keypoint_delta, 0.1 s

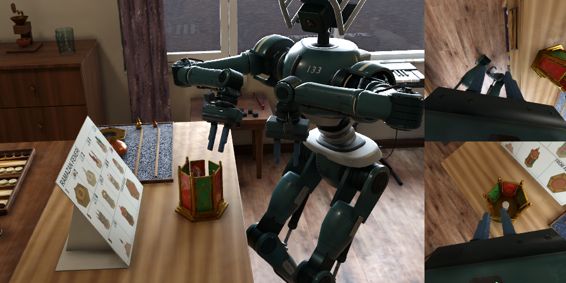R -10 685 1430, -24 83 -51, -91 -1 42, 24. L 187 683 1330, 0 100 0, -94 0 33, 40. Base. Camera 880, -1 42 91, 100 3 0

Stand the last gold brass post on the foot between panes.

R465490539491499498493500503 L500500500 B500500500
